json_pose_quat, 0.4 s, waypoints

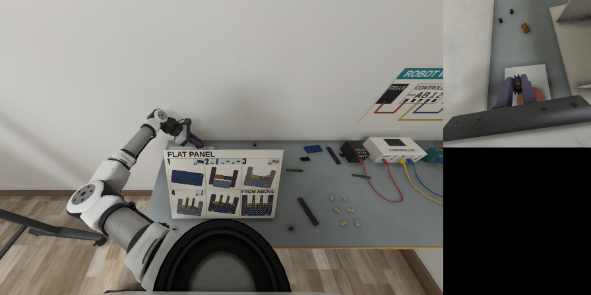R 775 116 109, 9 -67 -73, -99 -12 0, 17. Base. Camera 248 0 685, 65 0 -76, 0 -100 0
{"arm": {"position": [0.775, 0.116, 0.109], "rotation": [0.241, 0.698, -0.616, 0.273], "gripper": 0.017}, "base": [0.000, 0.000, 0.000]}

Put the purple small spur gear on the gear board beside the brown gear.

{"arm": {"position": [0.776, 0.105, 0.091], "rotation": [0.238, 0.699, -0.616, 0.272], "gripper": 0.000}}
